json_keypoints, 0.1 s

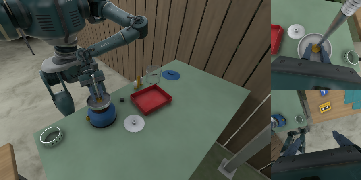R 321 -446 454, 0 0 -100, 0 -100 0, 110. L 405 -16 140, 65 -14 -74, -22 -98 0, 27. Base. Camera 858 -179 570, -58 50 -65, 65 76 0
{"right": {"points": [321.3, -445.6, 573.7, 321.4, -380.7, 453.7, 321.5, -510.7, 453.8]}, "left": {"points": [326.8, 1.0, 228.7, 400.2, -39.1, 139.5, 410.4, 6.6, 139.7]}, "base": [0.0, 0.0, 0.000]}

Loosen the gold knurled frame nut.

{"right": {"points": [322.5, -446.2, 573.4, 322.5, -381.2, 453.3, 322.5, -511.2, 453.4]}, "left": {"points": [326.3, -15.0, 223.7, 406.3, -28.0, 134.6, 407.0, -6.8, 134.6]}, "base": [0.1, 0.0, 0.000]}
